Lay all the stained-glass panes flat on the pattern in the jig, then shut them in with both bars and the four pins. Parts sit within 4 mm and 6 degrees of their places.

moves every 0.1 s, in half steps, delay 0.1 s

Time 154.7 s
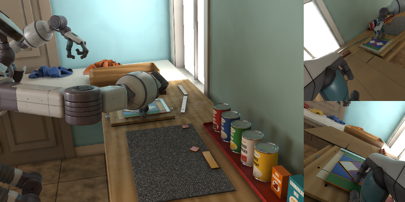C521 R479656618481598510487487598012t524535634i526578636m509556579e440593492 L384606727498599483401501517019t525469633i525414635m509446593e258599757

R500498508
R500500508
Re503492506
hold
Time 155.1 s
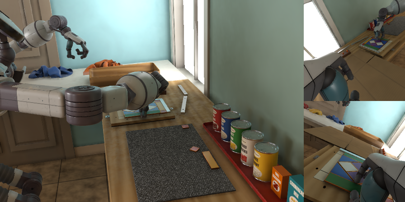C521 R479656620481598510487487598012t524535634i526578636m509556579e441592493 L384606727498599483401501517019t525469633i525414635m509446593e258599757

hold
hold
Rt502511495i502491496
R500502500t501504499i501497499
Rt500499500i500501500
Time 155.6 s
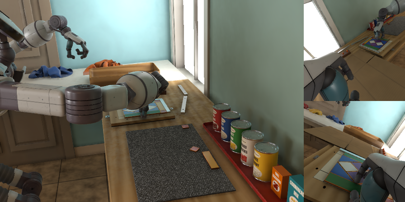C521 R479656620481598510487487598012t524535634i526578636m509556579e441592493 L384606727498599483401501517019t525469633i525414635m509446593e258599757

hold
Rt499498500
R500498500t500497500i499504500m500499503
R500492500t500495500i499507500m500499508
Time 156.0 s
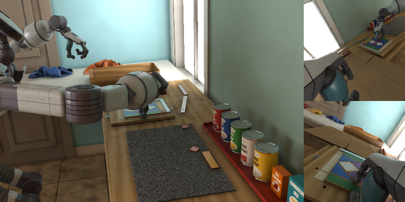C521 R479656620481598510487487598014t524533634i526579636m509556580e441592493 L384606727498599483401501517019t525469633i525414635m509446593e258599757

R503482497t500497500m500498509
R509470486500504500500m500499509
R519464470497508500500m499500506
R536474442497514500500e480480463
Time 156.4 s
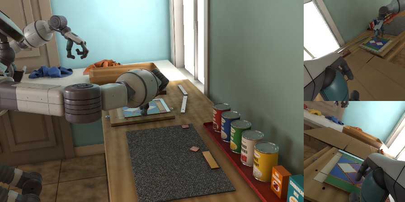C521 R481650617481598510490488599019t524530634i525586636m509554590e439589491 L384606727498599483401501517019t525469633i525414635m509446593e258599757

R551488415497522500500t501500499m500501502e473486450
R563496398497526500500e465494439
R566500393494528500500m500500501e465494445
R567500391494528500500e466494449 Le500500500
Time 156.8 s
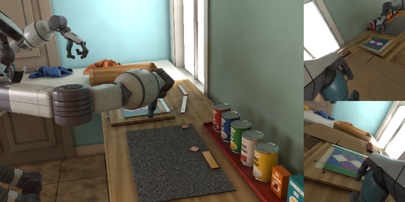C521 R493649597483598511507490599020t524530633i525586636m509555592e433587479 L384606727498599483401501517019t525469633i525414635m509446593e258599757

R567500391494528500500e468494453
R566504390494528500500e468496456
R568496393494528500500e473496465
R567498391494528500500e476496470 Le497500500
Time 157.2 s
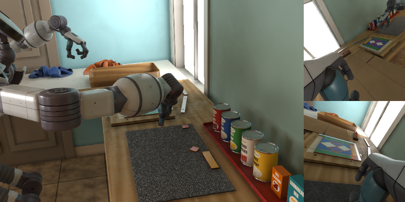C521 R508648574485598511528493596019t524530633i525586636m508554593e426586471 L384606727498599483401501517019t525469633i525414635m509446593e258600757

R566502393496530501500e476496473
R567496394497530500500e482492479
R566504393494528500500e489498486
R566510396493528501500e494506491
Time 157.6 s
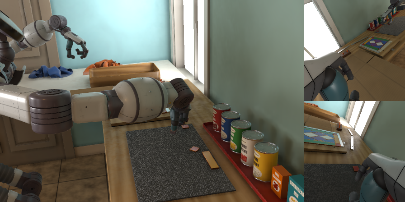C521 R522649551486598512548496588019t524530633i525586636m508554593e423586466 L384606727498599483401501517019t525469633i525414635m509446593e258600757

R563512401494526500500e499502496
R550532420496520501500e501508501
R536542445497514500500
R519540473
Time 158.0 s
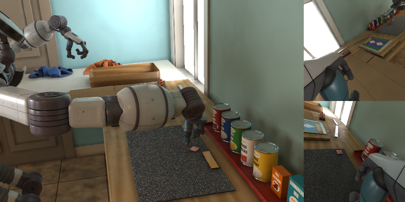C521 R533654534486598512560499580019t524530633i525586636m508554593e423588466 L384606727498599483401501517019t525469633i525414635m509446593e258600757

R506528492499504499500
hold
R499502501499500499500
R499500501
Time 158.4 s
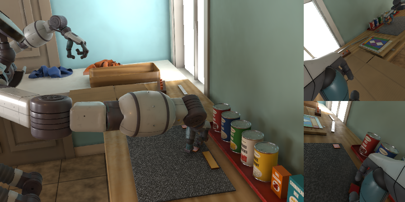C521 R533657533487598511562499579019t524530633i525586636m508554593e423590466 L384606727498599483401501517019t525469633i525414635m509446593e258600757

hold
R500502500t500501500i501498499
R500508500t500505500i501494499
R497514500
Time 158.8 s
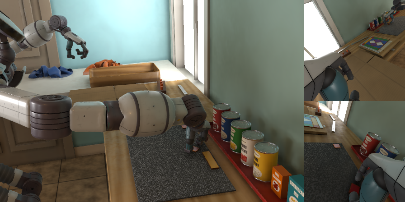C521 R533658533487599511562499579017t524531633i526584635m508554593e423590466 L384606727498599483401501517019t525469633i525414635m509446593e258600757

R497512500i500495500
Ri500496500
Ri500496500
R500500500t500499500i500499500
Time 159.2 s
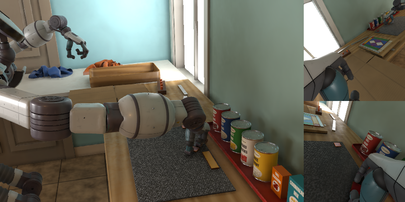C521 R533660533487599511561499579012t524535633i526579635m508554593e423591466 L384606727498599483401501517019t525469633i525414635m509446593e258600757

Rt500504498i501495498m500500497
Rt501509496i502492495m500499496
Rt501510496i502490495
Rt501512496i502488495m500500496
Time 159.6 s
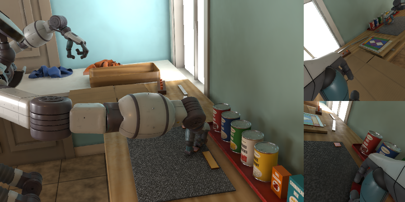C521 R533660533487599511562499579011t525535633i527578635m508554589e423591466 L384606727498599483401501517019t525469633i525414635m509446593e258600757

R500492500m500500496
R500482503m500500496
R493464513500502500500t501512495m500500496
R480450525500504500500e487472487
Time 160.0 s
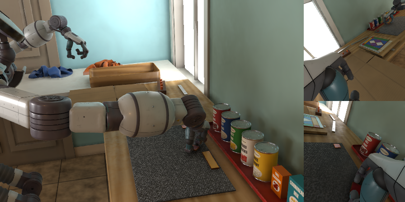C521 R533656534487599511562499578011t524535634i527578635m508554584e422589465 L385606727498599483401501517019t525469633i525414635m509446593e258600757

R459452552501510499500m501500496e476468476
R443462579501514499500e475472474
R429482596501516499500m500501497e473472476
R425494603503518497500e482474482
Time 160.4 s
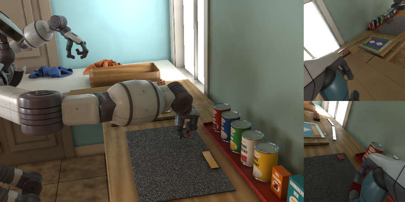C521 R522648548489599513569498572011t524535634i527578635m509554581e417583460 L384606727498599483401501517019t525469633i525414635m509446593e258600757

R422498606504520499500e487476490
R422502603503520500500m500501499e496480499
R423496604503518497500e503472508 Le500496500
R422502606503518497500e513472518
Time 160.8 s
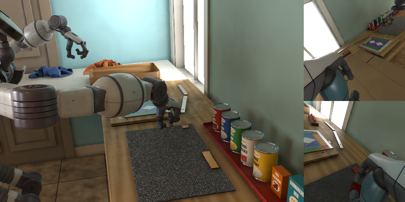C521 R505648571493599516578495562012t524535634i527578635m509556579e416577460 L384606727498599483401501517019t525469633i525414635m509446593e258599757

R422502606504518499500
R425496606504518499500
R423502604501520499500e538490544
R423500604501520499500e545488554 Le499506501
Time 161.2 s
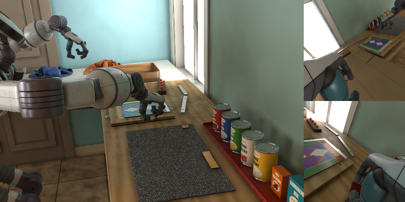C521 R489649593497598518586493550012t524535634i527578635m509556579e421574467 L384606727498599483401501517019t525469633i525414635m509446593e258599757

R423498607503520497500e549488564
R422504606501518499500e555494575
R422500606501518499500e559494591
R423500604501520499500e560494601
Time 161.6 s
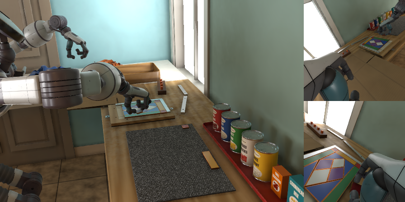C521 R473648615502598519592491538012t524535634i527578635m509556579e433572482 L384606727498599483401501517019t525469633i525414635m509446593e258599757

R423502604501520496500e560492618
R422500606500518497500e557490632
R423498607500518497500e553492639
R427502600500518497500e545500644
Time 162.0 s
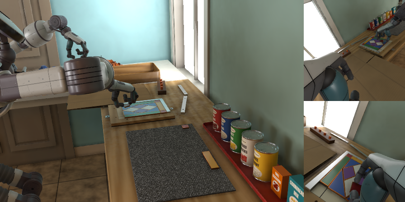C521 R457648637507598519596489524012t524535634i527578635m509556579e445570509 L385606727498599483401501517019t525469633i525414635m509446593e258599757

R439514580500514497500e531504627
R456522558500510497500
R477524531500506500500
R493520510
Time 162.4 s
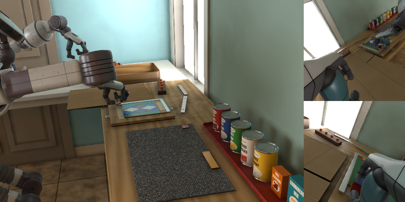C521 R447652651510598519598487516012t524535634i527578635m509556579e450573530 L384606727498599483401501517019t525469633i525414635m509446593e258600757

R500512500
hold
hold
hold
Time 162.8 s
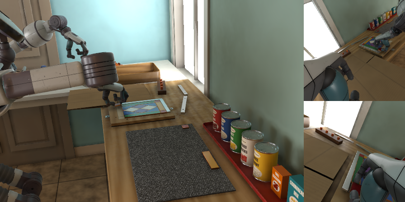C521 R447654651509598519598487516012t524535634i527578635m509556579e450574530 L384606727498599483401501517019t525469633i525414635m509446593e258600757

R500504500497502497500
R500510500496504496500
R500512503496502496500
R503510503496502496500
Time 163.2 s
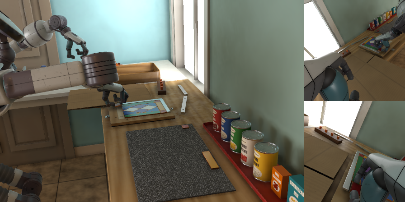C521 R447655651512598517598486515012t524535634i527578635m509556579e450574533 L384606727498599483401501517019t525469633i525414635m509446593e258600757

R504504504
R504502504
R503500503
hold
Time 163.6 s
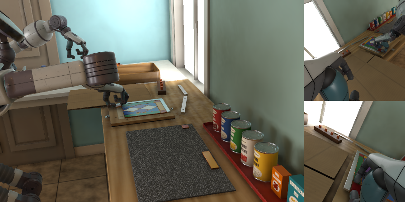C521 R448656651513598515598485514012t524535634i527578635m509556579e451574534 L384606727498599483401501517019t525469633i525414635m509446593e258600757

hold
hold
Rt501510496i501491497
R500502500t500503499i500497499e500494500
Rt500499500i500501500
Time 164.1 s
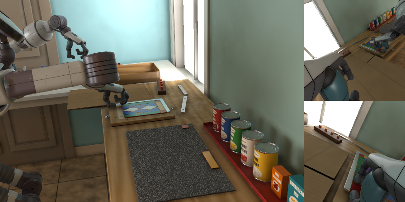C521 R448656651513598515598485514012t524535634i526578636m509556579e451574535 L384606727498599483401501517019t525469633i525414635m509446593e258600757

hold
Rt500498500
Rt500498500i500503500m500499502
R501494501t500495500i499507500m500499507
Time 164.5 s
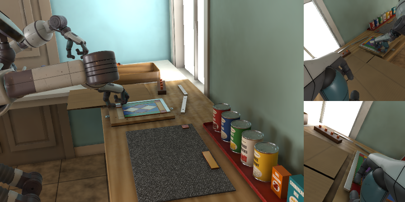C521 R448656651513598515598485514014t524533634i526579636m509556579e450574535 L384606727498599483401501517019t525469633i525414635m509446593e258600757

R501482499t500497500m500498509
R509464489t500499500m500499509
R519452473m500500507e490470456
R540454444501500501500e482472422
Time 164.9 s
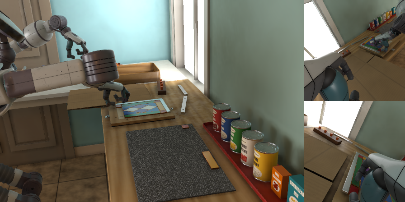C521 R449651650513598515598485514019t524530634i525585636m509554589e449570530 L384606727498599483401501517019t525469633i525414635m509446593e258599757

R557464418m500501503e475480390
R567486400501502504500e469498375
R574494396e462502374
R575500394499500504500e458512378
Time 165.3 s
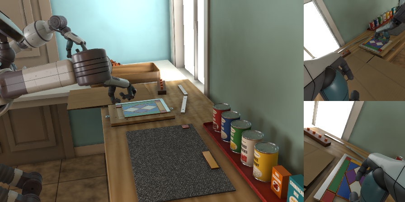C521 R461645633512598516598486514019t524531634i525586636m509555593e443568506 L384606727498599483401501517019t525469633i525414635m509446593e258600757

R574500396499500504500e454516382
R574496396e450512392
R573502394500500503500e447510401
R574500393501502504500e444510406
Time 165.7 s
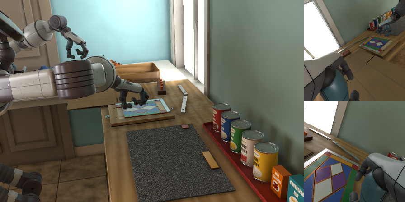C521 R477645610509598516598489514019t524531634i525586636m509555593e433571483 L384606727498599483401501517019t525469633i525414635m509446593e258599757

R575500394e445514416
R574500396e447516423
R574498396500500503500e451516436
R573500394e455516446
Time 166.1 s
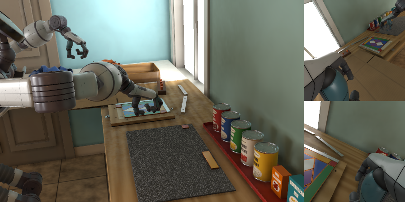C521 R492645588507598516599491513019t524531634i525586636m509555593e422574467 L384606727498599483401501517019t525469633i525414635m509446593e258600757

R573500394500500503500e456512450
R573500394500502503500e462512459
R574500396500502503500e469508469
R574500396e473510473
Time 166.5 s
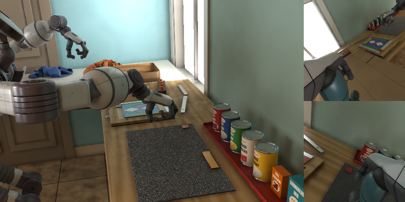C521 R508645566504599516599494513019t524531634i525586636m509555593e414576458 L384606727498599483401501517019t525469633i525414635m509446593e258600757

R574498396501500501500e479512479
R573500394500502503500e486510486
R573502394500502503500e493508493
R574500396e496506496
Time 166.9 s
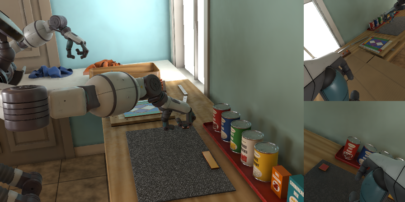C521 R523645544502599517599496513019t524531634i525586636m509555593e410578455 L384606727498599483401501517019t525469633i525414635m509446593e258599757

R574502396501500501500e506506503
R571518398500500503500e511510509
R567536403e518516513
R553554422499502501500
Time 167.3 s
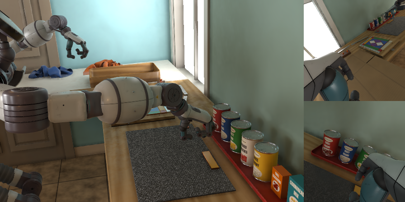C521 R538647522499598518599498513019t524531634i525586636m509555593e412581456 L384606727498599483401501517019t525469633i525414635m509446593e258599757

R538554448
R519544473
R506524492
R499510501
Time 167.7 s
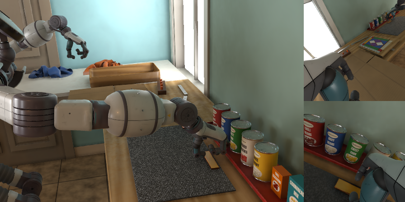C521 R545657512499598518599499512019t524531634i525586636m509555593e415585458 L385606727498599483401501517019t525469633i525414635m509446593e258599757

hold
hold
hold
R500506500t500504500i500496500
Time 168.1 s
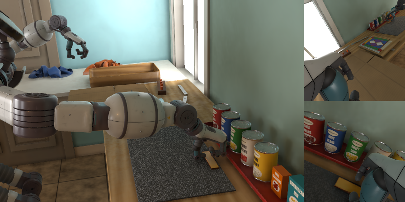C521 R545658512499598517599499512019t524531634i525586636m509555593e415585458 L384606727498599483401501517019t525469633i525414635m509446593e258599757

R500512500t500505500i501494500
R500512500
R500506500i501494500
Rt500497500i500494500
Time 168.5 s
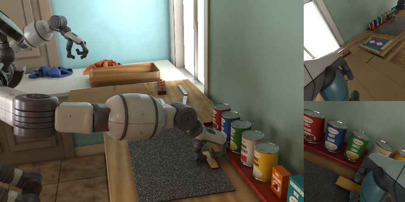C521 R545659512499598517599499512011t524535634i526579636m509555593e415585458 L384606727498599483401501517019t525469633i525414635m509446593e258599757

Rt500496499i500498499
Rt500502498i500497498m500500499
Rt501510497i502492496m500499496
Rt501514496i502489495
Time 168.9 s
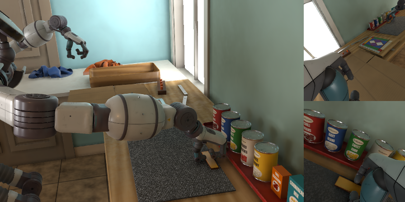C521 R545659512499598517599499512012t524534633i526577635m509555592e415585458 L384606727498599483401501517019t525469633i525414635m509446593e258599757

R500500500m500500496
R500494500i502487494m500500496
R500486503m500500496
R493466510t501513494m500500496
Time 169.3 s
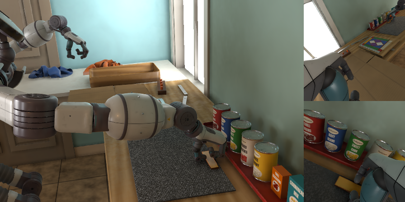C521 R545658512499598517599499512011t524534635i526577635m509554586e415585458 L385606727498599483401501517019t525469633i525414635m509446593e258599757

R483448523m500500496e489476491
R462446547e482474484
R442456572501498499500m500500496e477478483
R430476589e477486483
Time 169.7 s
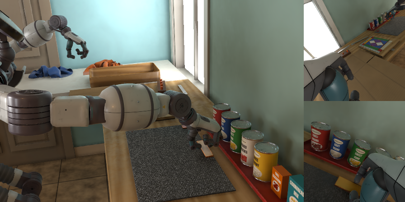C521 R538648521500598518599498512011t524534634i526577636m509554582e411581455 L384606727498599483401501517019t525469633i525414635m509446593e258599757

R425490597500498497500e486492489
R422500600m500501498e487496490
R422500600501500499500e493492496
R422500600501498499500e503494503
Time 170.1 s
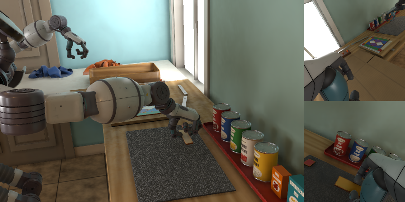C521 R522647542502598518599495513012t524534634i526577636m509555579e408579453 L384606727498599483401501517019t525469633i525414635m509446593e258600757

R422500600e508494509
R423498599501498499500e515490516
R422504597
R422498600501498499500
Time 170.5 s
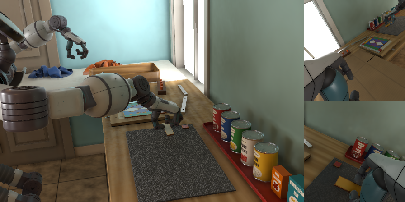C521 R505647563504598518599494513012t524534634i526577636m509555579e411578455 L384606727498599483401501517019t525469633i525414635m509446593e259600757

R422502600e532494530
R423502599500498497500e537486537
R422500600e542482545
R420502599e546486553
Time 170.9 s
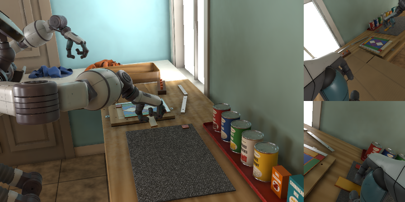C521 R488648584506598518599492514012t524534634i526577636m509555579e419576463 L384606727498599483401501517019t525469633i525414635m509446593e258599757

R423498601501500499500e552486564
R423502599500498497500e553490568
R422500600e556486579
R420502599e558490589
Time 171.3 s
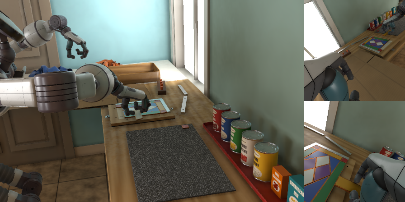C521 R472648605507598518598490515012t524534634i526577636m509555579e430573478 L384606727498599483401501517019t525469633i525414635m509446593e258600757

R422500600500500497500e558486598
R423502599e556490605
R429504593500498497500e549492606 Le497504500
R443514573e538504592
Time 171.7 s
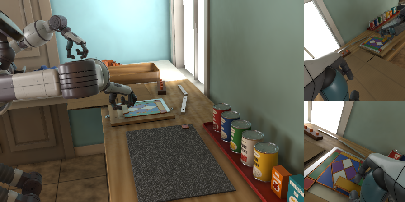C521 R456647626510598519598487515012t524534634i526577636m509555579e442570500 L384606727498599483401501517019t525469633i525414635m509446593e258599757

R459530549e528516565
R480524525e514514537
R491522508e507510516
R499512501
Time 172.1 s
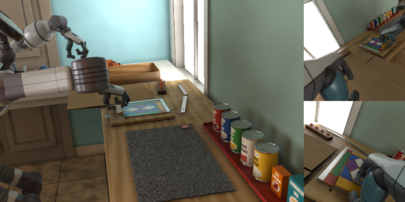C521 R451653633510598518598487516012t524534634i526577636m509555579e446574510 L385606727498599483401501517019t525469633i525414635m509446593e258600757

hold
hold
hold
hold
hold
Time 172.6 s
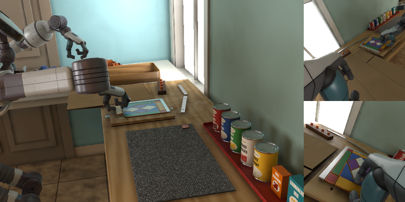C521 R451654633509598519598487516012t524534634i526577636m509555579e446574510 L384606727498599483401501517019t525469633i525414635m509446593e258600757

R501504499501500499500
R501508499
R503510500500500497500i502488495m500501500
R504508501
R506506503
